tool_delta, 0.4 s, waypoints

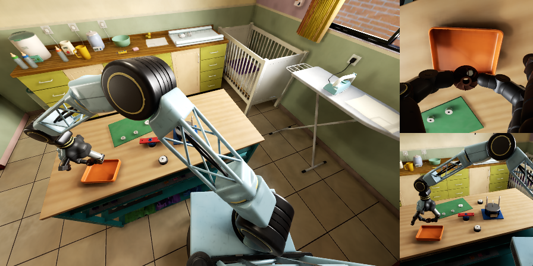R -552 657 314, -6 100 0, -100 -6 -3, 33, tips 0 -30 158, 30 99 175, 0 26 160, -30 99 175. Camera 783, 0 79 61, 100 0 0

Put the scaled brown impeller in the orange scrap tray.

R503505510499500498485t500507497i500500500m500490496r500500500
